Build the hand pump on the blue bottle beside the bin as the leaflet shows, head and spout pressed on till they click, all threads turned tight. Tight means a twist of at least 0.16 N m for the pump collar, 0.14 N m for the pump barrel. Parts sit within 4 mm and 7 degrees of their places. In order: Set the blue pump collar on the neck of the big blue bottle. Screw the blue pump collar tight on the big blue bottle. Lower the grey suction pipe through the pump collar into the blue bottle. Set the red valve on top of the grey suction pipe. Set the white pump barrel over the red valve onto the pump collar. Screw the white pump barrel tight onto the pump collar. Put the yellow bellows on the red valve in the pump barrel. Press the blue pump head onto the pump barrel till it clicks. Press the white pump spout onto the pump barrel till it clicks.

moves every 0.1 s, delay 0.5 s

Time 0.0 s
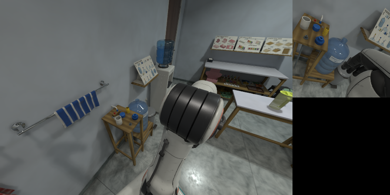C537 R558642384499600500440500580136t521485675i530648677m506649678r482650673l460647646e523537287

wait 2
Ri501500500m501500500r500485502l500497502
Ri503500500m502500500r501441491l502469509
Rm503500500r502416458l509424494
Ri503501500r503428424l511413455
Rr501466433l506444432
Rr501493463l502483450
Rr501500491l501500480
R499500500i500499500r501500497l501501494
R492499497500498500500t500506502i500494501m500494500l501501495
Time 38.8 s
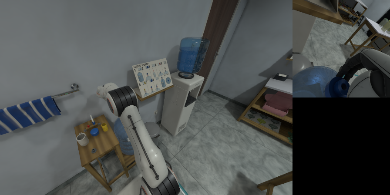C537 R455664402500600500599500484058t519526677i534606678m509606678r486561579l469559572e478560325

hold
hold
Rt504510499i499495499m500496499
Rt500499500i500501500m500501500
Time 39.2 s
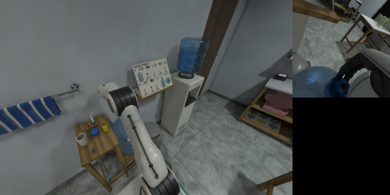C537 R455664402500600500598500479058t519526676i534606678m509605678r486561579l469559572e478561326

hold
Rt500499500i500502500m500502500
Rt501499500i500502500m500502500
Rt501497500i500503500m500503500
Rt502495500i500504500m500505500r500500504l500499502
Rt502496500r500496508l501497507
Rt501498500r500498506l501498505
Rt501501500r500497508l501498508
R500491499t501498500i500503500m500503500r500499507l501499506
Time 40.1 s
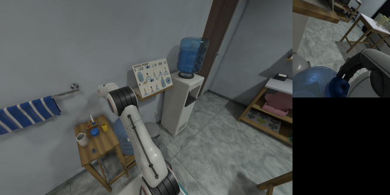C537 R455664402500600500598500478064t519523676i534609678m509608678r486561579l469559572e478561327

R500477499t501501500i500499500m500499500r500499507l501499506
R493474487500494500500t500507500i500493500m500493500
R482482468500485500500t500513500i500488500m500488500
R473492453500479500500t500512500i500488500m500488500
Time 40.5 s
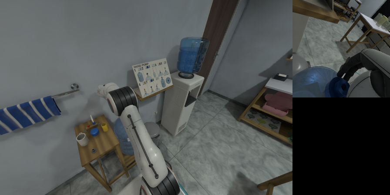C537 R455664402500600500598500478072t521519676i534613678m509613678r486559586l469557578e478561327

R469498447500477500500t500510500i500488500m500488500
R468502445500476500500t500509500i500488500m500488500
R469502446500476500500t500509500i500489500m500490500
R469502445499475500500t500509500i500494500
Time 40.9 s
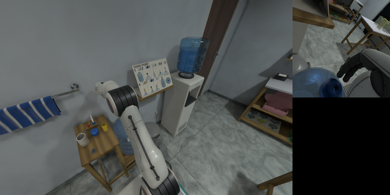C537 R453656398500600500599500485065t522523677i534610678m509609678r486557594l470555584e479558323

R469502445499475500500t500503499i499497499m500497499r500500499
R469502446499476500500t501516496i498491498m499491497r500500497l500500497
R469502445499475500500t500502500i500499500m500499500r500499500l501500500
R470502448498476501500t500509498i500496499m500496499r500500499l500500499
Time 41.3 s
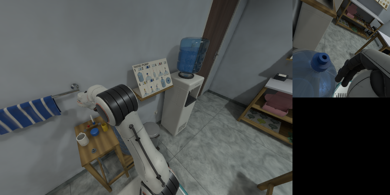C537 R439656376500600501598500521036t522536677i534594678m509594678r486557594l470555585e480548306

R471502449498477501500t499494502i501505501m500505502r500500502l500500502
R474502455499480501500m500503501l500500501
R480502465499484501500
R488500479498490501500
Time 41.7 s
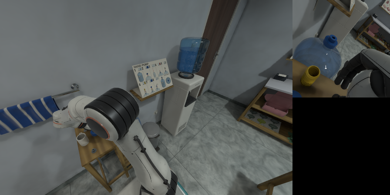C537 R423657349501600502580498560014t522550674i533585677m509585676r486557592l470556583e482543290

R496499492
hold
hold
hold
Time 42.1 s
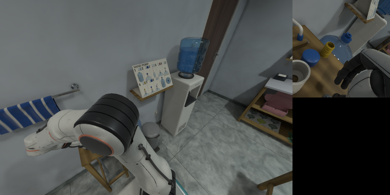C536 R413658331501600502561498580023t521545676i534589678m509589678r486557594l470555585e483542283

R501499501500500500500
R501501501
R502505503
R504510505500499500500
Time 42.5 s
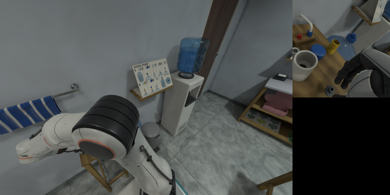C536 R411658327500600500556500583024t521544676i534589678m509589678r486557594l470555585e484541282

R504514506
R503516505
R502515503
R501512501
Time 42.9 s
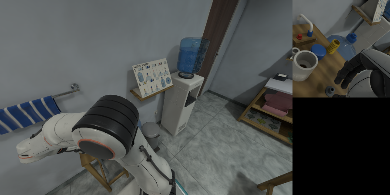C536 R410659328500600500556500583024t521544676i534589678m509589678r486557594l470555585e483541282

R501507501
R501503500
hold
hold
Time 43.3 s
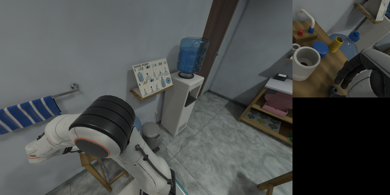C536 R412666330501600500555500584024t521544676i534589678m509589678r486557594l470555585e481542283

Rt500503500i500497500m500497500
Rt500505500i500496500m500495500
Ri500496500m500495500
Rt500504500i500495500m500495500
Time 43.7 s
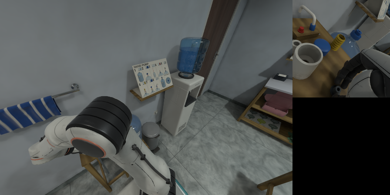C536 R412669330501600500555500584024t521544676i534589678m509589678r486557594l470555585e479543283

Rt500504500i500496500m500495500
Ri500495500m500495500
Rt500499500i499500500m500495500
Rm500495500
Ri500501500m500498500
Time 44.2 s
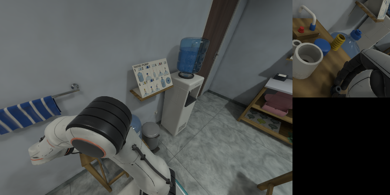C536 R411669330500600500555500584016t521548676i534586678m509585678r486557594l470555585e479543283

Rt501506499i500496499m500499499r500500499l500500499
Rt501510498i500495499r500500496l501500496
Rt500507499m500499499
Rt500505499m500498499r500500496l501501496
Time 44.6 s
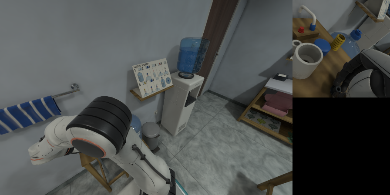C536 R411668330500600500555500584010t521550677i534583678m509579678r486557594l470555585e479543283

Ri499495499r500500496l501501496
Rt501506498i499495498m500497498r500500496
Rt502507497r500501496l501501497
Rt502509498i499494498m500496499r500501496l500501497
